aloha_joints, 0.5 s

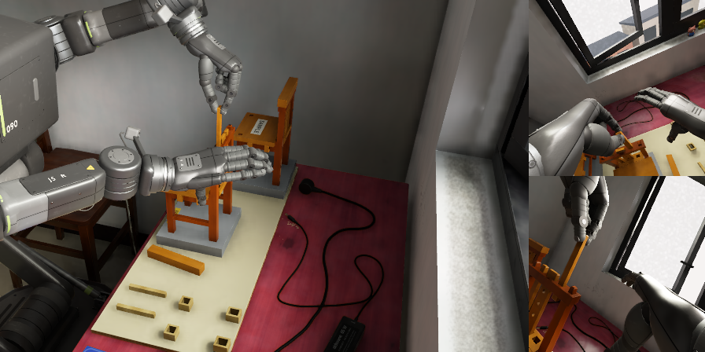R joints 102 50 -100 111 11 -28 98, 594 -79 246, 49 48 -73, 72 24 65, 96, tips 15 -29 113, 21 122 113, 4 123 114, -13 123 111, -28 118 91. L joints 114 24 -77 97 72 -88 83, 533 10 350, 6 -26 -97, -99 -11 -3, 0, tips 15 -41 124, 16 -55 125, 7 -45 63, -10 -43 56, -21 -38 54. Torso joints 222. Base. Camera 830 -885 841, -18 80 -57, 97 25 5
[1.985, 0.419, -1.342, 1.684, 1.261, -1.535, 1.453, 0.00, 0.015, -0.041, 0.124, 0.016, -0.055, 0.125, 0.007, -0.045, 0.063, -0.010, -0.043, 0.056, -0.021, -0.038, 0.054, 1.775, 0.878, -1.754, 1.946, 0.188, -0.486, 1.714, 1.00, 0.015, -0.029, 0.113, 0.021, 0.122, 0.113, 0.004, 0.123, 0.114, -0.013, 0.123, 0.111, -0.028, 0.118, 0.091, 0.222, 0.000, 0.000, 0.000]

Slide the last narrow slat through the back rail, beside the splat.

[1.914, 0.449, -1.400, 1.769, 1.187, -1.476, 1.520, 0.01, 0.020, -0.070, 0.110, 0.022, -0.026, 0.109, 0.007, -0.045, 0.063, -0.010, -0.042, 0.056, -0.020, -0.038, 0.054, 1.773, 0.877, -1.754, 1.945, 0.187, -0.486, 1.714, 1.00, 0.015, -0.029, 0.113, 0.021, 0.122, 0.114, 0.004, 0.123, 0.114, -0.013, 0.124, 0.111, -0.028, 0.119, 0.090, 0.223, 0.000, 0.000, 0.000]
